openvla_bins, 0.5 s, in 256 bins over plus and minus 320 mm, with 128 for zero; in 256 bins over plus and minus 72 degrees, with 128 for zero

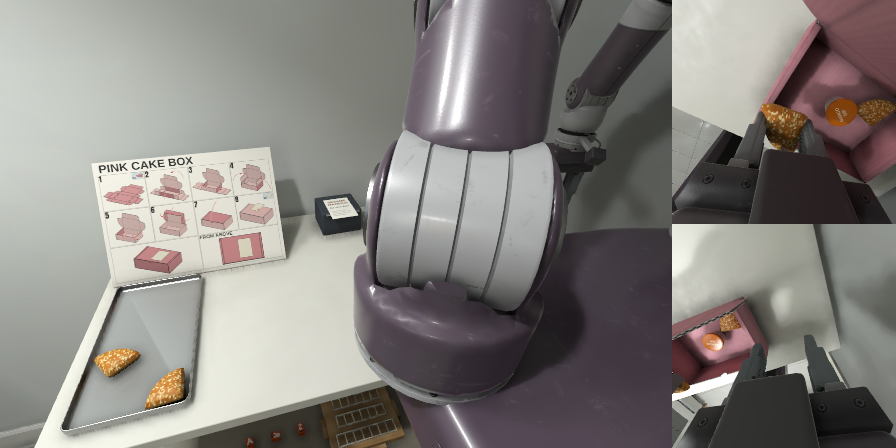R 482 -56 747, 0 85 53, 100 -4 6, 50. L 199 87 692, 0 85 53, 82 -30 49, 42. Base. Camera 1418, -1 -85 -53

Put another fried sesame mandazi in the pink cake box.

128 128 128 128 128 128 135 183 120 138 128 143 137 113 128 128 128
